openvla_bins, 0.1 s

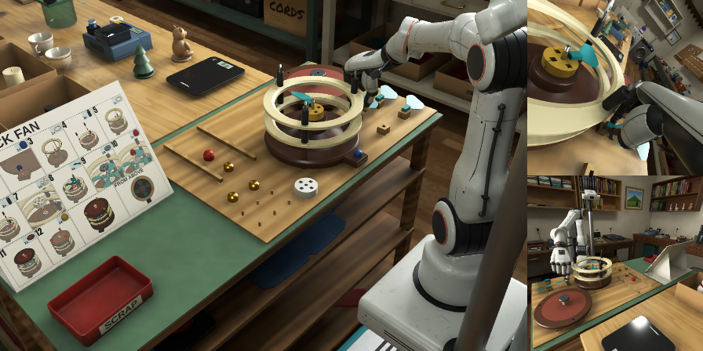R 272 -203 1562, 8 70 71, -65 -50 57, 0, tips 18 52 177, 23 83 177, 9 64 90, -15 60 81, -31 59 73. Base. Camera 883, -3 -78 -62

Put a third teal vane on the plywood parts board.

128 129 129 128 128 128 0 128 128 128 128 128 128 128 128 128 128 128 128 128 128 128 128 128 128
